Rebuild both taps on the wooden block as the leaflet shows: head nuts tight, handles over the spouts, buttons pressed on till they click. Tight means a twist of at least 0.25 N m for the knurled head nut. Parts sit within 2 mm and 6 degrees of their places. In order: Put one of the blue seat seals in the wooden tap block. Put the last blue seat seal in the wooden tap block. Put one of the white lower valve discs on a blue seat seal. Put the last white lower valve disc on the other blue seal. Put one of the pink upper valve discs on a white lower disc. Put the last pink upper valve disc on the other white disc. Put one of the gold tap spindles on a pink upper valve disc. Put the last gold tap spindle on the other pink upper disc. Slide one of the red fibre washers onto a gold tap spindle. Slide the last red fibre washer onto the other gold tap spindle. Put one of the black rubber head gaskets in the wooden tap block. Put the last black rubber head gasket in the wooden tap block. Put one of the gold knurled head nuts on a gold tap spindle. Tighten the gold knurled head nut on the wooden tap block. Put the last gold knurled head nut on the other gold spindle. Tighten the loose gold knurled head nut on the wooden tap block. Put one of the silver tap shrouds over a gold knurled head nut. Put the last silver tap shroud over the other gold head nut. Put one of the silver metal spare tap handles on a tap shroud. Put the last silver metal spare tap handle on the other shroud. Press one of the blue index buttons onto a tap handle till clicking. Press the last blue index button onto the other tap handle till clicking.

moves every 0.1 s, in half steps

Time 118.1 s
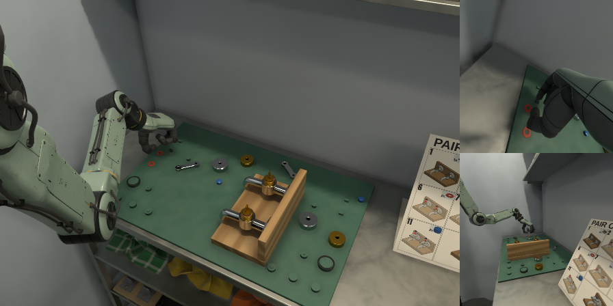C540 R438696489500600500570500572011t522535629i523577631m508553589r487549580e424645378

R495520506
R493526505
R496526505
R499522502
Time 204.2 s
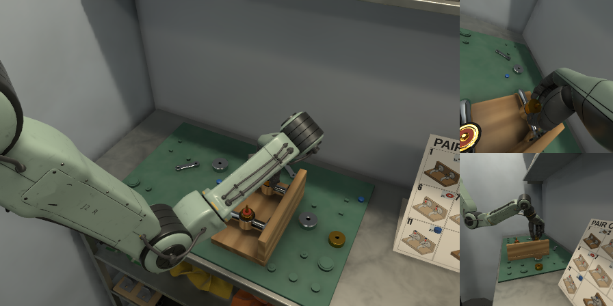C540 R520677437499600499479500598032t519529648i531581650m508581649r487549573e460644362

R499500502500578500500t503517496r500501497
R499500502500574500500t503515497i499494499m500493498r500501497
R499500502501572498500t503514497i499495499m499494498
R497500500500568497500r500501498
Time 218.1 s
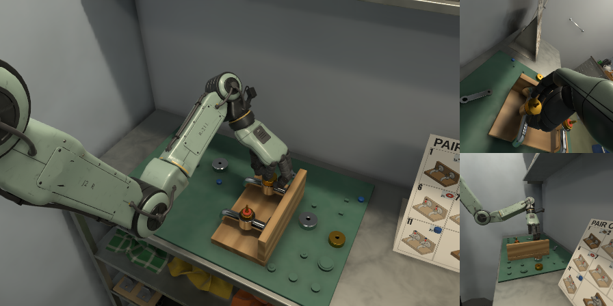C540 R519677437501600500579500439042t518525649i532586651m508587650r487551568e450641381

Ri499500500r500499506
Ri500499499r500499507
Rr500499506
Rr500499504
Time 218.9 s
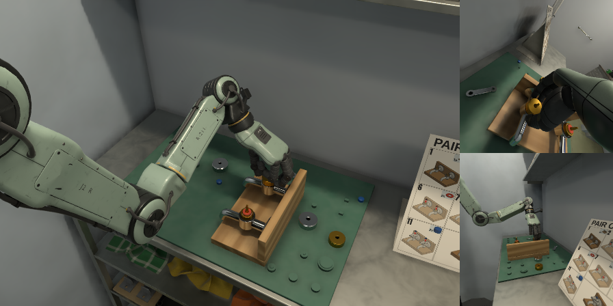C540 R520677437500600500588500453041t519526649i531586650m508586650r487549579e448643377

R498500499500424500500
R498500499502422501500
R501500498502424501500
R501500498501426498500
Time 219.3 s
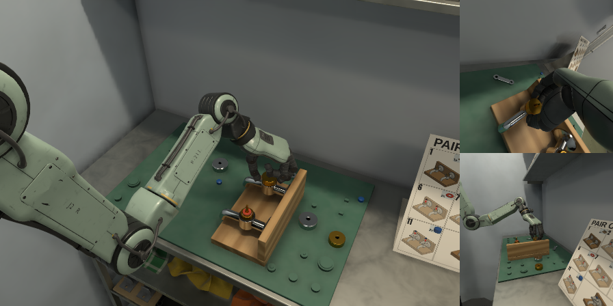C540 R519677437499600500599501510041t519526649i531586650m508586650r487549580e443648364

R500500500501430498500
R500500500503432500500
R501500498503432500500
R500502497502434501500
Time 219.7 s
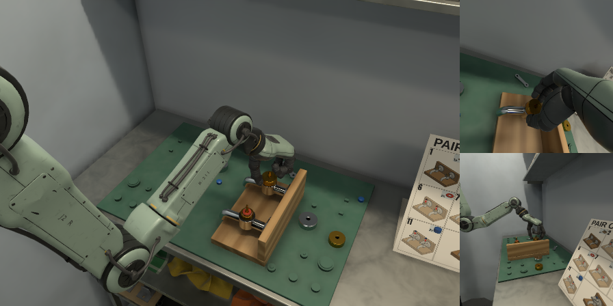C540 R519677437500600500580500560041t519526649i531586650m508586650r487549580e442650357

R501500498502434501500
R502500501502434501500
R500500500502442501500t501504500i500498500m500496499
R501500498502456501500t501505500i500496500m500494499
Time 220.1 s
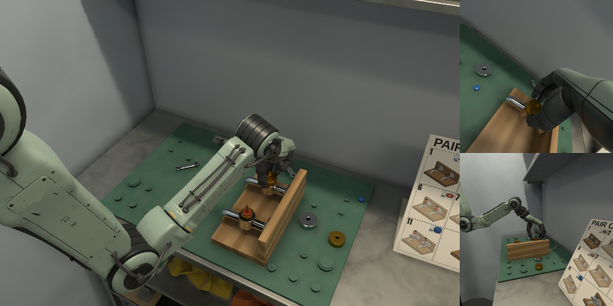C540 R519677437500600500543500590039t519527649i531586650m508585650r487549580e448649357

R501500498502472501500t500505500
R500500500500488500500t500499500i500496500m500501500
R500500500499506502500i500496500m500501500
R500500500499522502500t499502499i500501500m500499500
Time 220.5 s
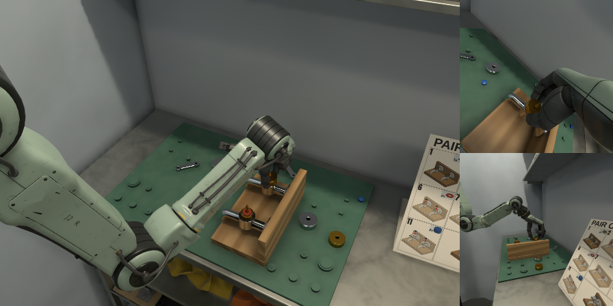C540 R520677437500600500531500595036t520528649i531581650m508583650r487549580e450648358

R500500500500540500500t500513497i499497499m500494498r500500498
R500500500500556500500t501522495i498492498m500490497r500500496
R497500500500564500500t504529492i498487497m499487496
R499498502501566498500m499487496r500500496
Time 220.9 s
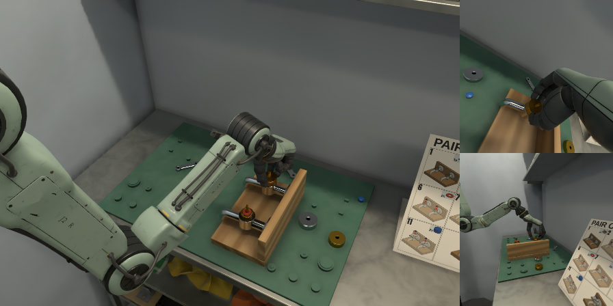C540 R519677437499600500566500575031t513531648i531580650m509582650r487549576e444650357

R503500500498568499500t511526493m499486495r500500497
R504500498498568499500t515524494i498490497m499486495r500500497
R500498500500562500500t516522495i498491497m499489496r500501497
R497498503500548500500t518520496i497492498m500492497r500501497
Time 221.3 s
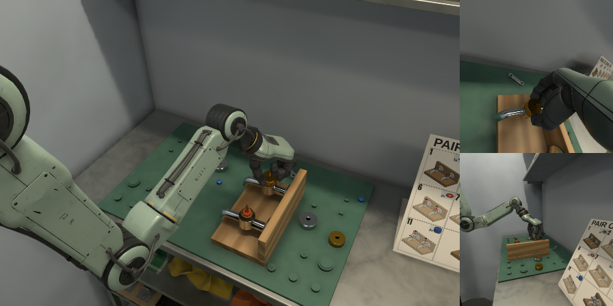C540 R520677437500600501592500540029t510532647i532580650m508580649r487549573e442650359

R497500503498532499500t519518496i497492498m500493497r500501497
Rt519516496i497490497m500494498r500501497
R498498509500504500500t516516496i498490497m500497499
Rr500501498
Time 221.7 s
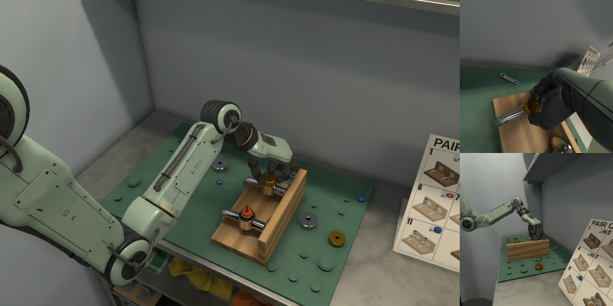C540 R520677436500600500598500521030t516532648i531582650m508579649r487550569e442649361

Rt513518496i498489497m500495498
R498500509500496500500t507509499i499495499m500497499
R498500509500490500500t500500499i500500501m500499500r500499501
R496498507502490501500t500499500i500501500m500501500
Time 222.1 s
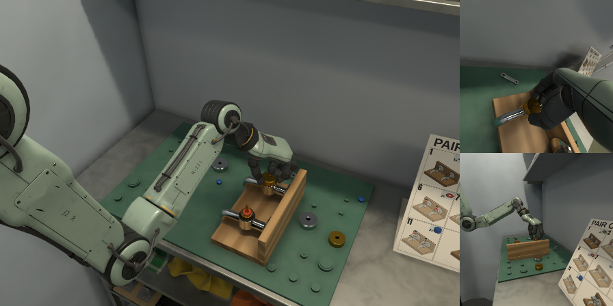C540 R520677436500600500597500523031t516531648i531582650m508579649r487551567e442649361

hold
R498496506t501500500i500501499m500501500
R497490503t501500500i500501500m500501500
R497482503t501496500i500505500m500505500r500500501
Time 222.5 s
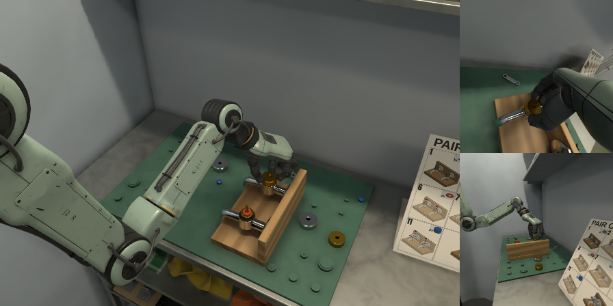C540 R520676437500600501597500526035t516529648i531584650m508582649r487550568e442649361

R499476502t502493500i500506500m501508500r500499505
R500480500t503494500r500499507
Rr500499507
Rr500499506
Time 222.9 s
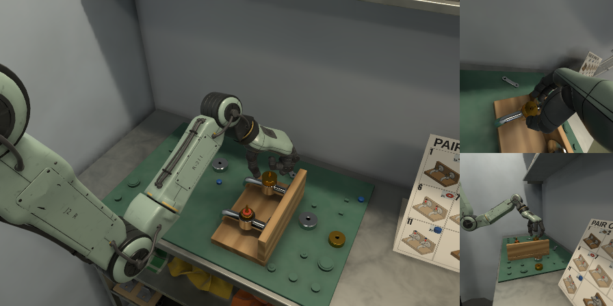C540 R519672437500600501596500527048t518522648i531590650m508590649r487549575e443649362

R500500500
hold
R501496498r500500501
R505488494
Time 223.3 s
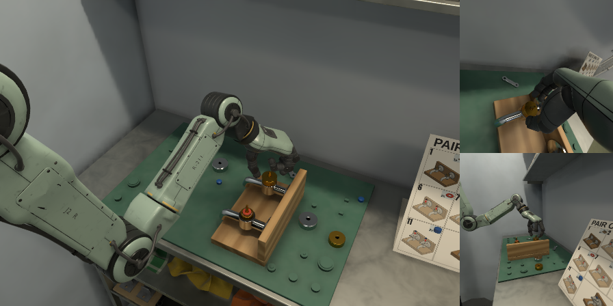C540 R520672437500600501596500527049t519522648i531590650m508590649r487548579e443649362

R516480487500498500500
R528478476500494500500
R541478464500490500500
R554480451500486500500
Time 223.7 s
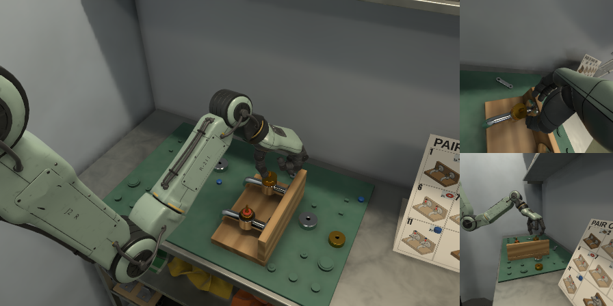C540 R525668432500600501595500531049t519522648i531590650m508590649r487548580e446648361

R565488445500482500500
R569496440498480499500
R570506439498478499500
R569518440500476500500
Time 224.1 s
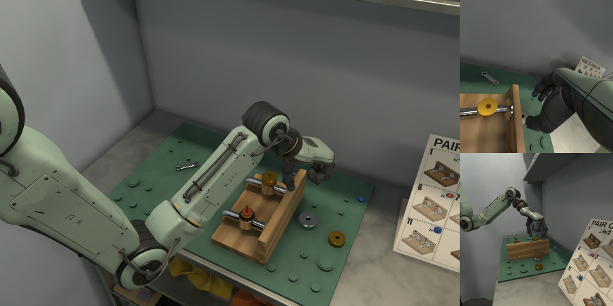C540 R540667419500600500589500546049t519522648i531590650m508590649r487548580e452648358

R565532442500476500500
R562542445501478498500
R554550451500482497500
R544556461498484499500
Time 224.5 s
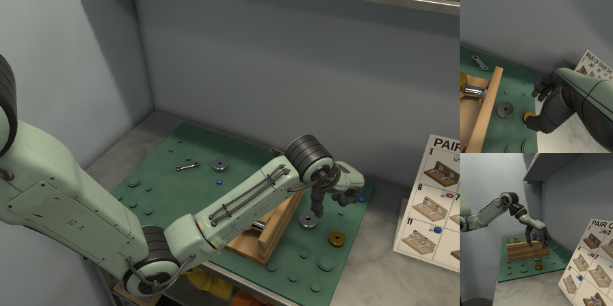C540 R554675407500600500580500560049t519522648i531590650m508590649r487548580e458646353

R532556472500488500500
R522550480501492498500
R514540486500496497500
R508526491
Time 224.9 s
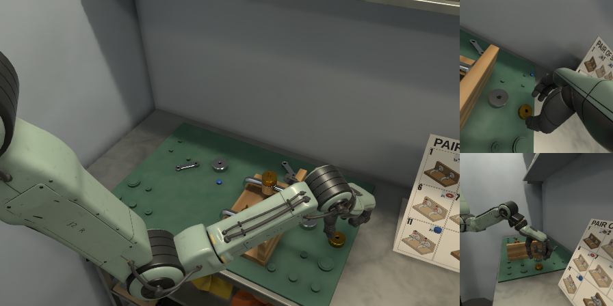C540 R560687402500600500575500566049t519522648i531590650m508590649r487548580e461646351

R504514495
R500506500
hold
hold
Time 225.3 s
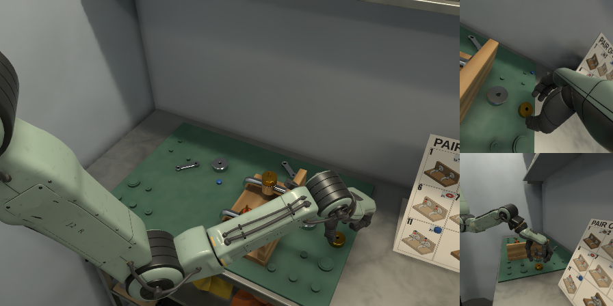C540 R561688401500600500575500566049t519522648i531590650m508590649r487548580e460646351

R500500500
R500506500
R497516503
R498524506
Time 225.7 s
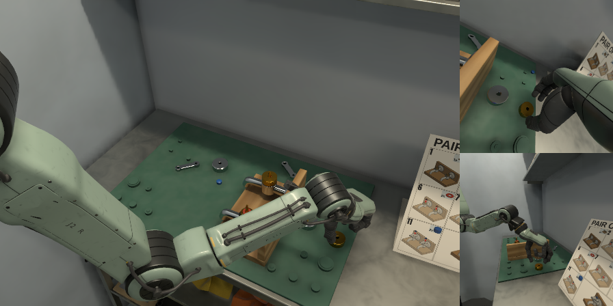C540 R560690402500600500575500566049t519522648i531590650m508590649r487548580e460646351

R499530504
R499528502502500501500
R497522500
R500516500
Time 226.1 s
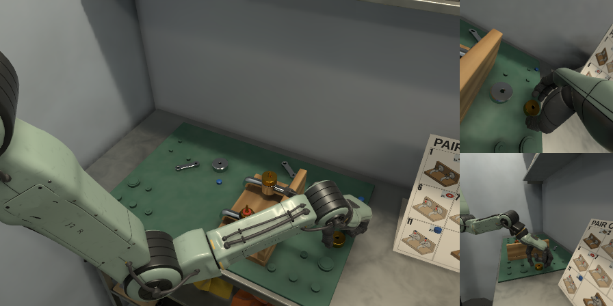C540 R560696402500600500575500566049t519522648i531590650m508590649r487548580e460646351

R500510500
R500506500
hold
hold
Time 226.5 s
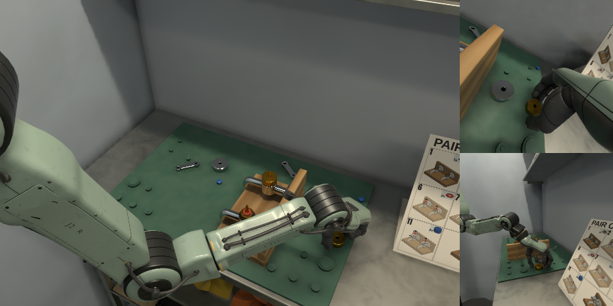C540 R560698402500600500575500566049t519522648i531590650m508590649r487548580e459646351

Rt501501500i499499500m500499500
Rt501504500i499496500m500496500
hold
Rt500504500i500496500m500496500
Ri500496500m500496500
